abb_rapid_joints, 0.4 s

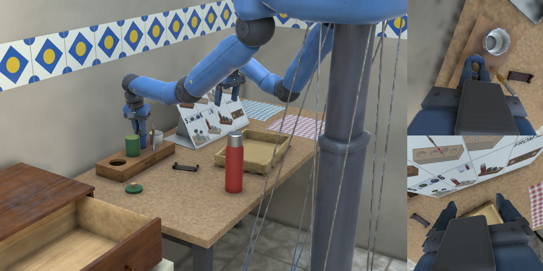R joints 5 24 90 0 -105 -2, 603 -260 180, 17 -1 -99, -5 -100 0, 94. L joints -1 43 47 13 -82 -62, 697 150 120, 12 -23 -97, -88 -47 0, 18. Torso joints 754. Base. Camera -860 1402 866, 65 -67 -36, -72 -69 0
T_ROB_R: MoveAbsJ [5.0,24.2,90.2,0.3,-104.6,-1.9], vmax, fine, tool0;
T_ROB_R: g_MoveTo 94.0;
T_ROB_L: MoveAbsJ [-1.3,42.6,46.6,13.3,-81.9,-61.9], vmax, fine, tool0;
T_ROB_L: g_MoveTo 18.3;
Set_torso [754.4];
Set_base [0.0,0.0,0.0];

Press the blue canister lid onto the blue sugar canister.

T_ROB_R: MoveAbsJ [5.0,24.6,89.1,0.3,-104.2,-1.8], vmax, fine, tool0;
T_ROB_L: MoveAbsJ [-1.5,44.4,40.7,12.8,-78.5,-62.5], vmax, fine, tool0;
T_ROB_L: g_MoveTo 0.0;
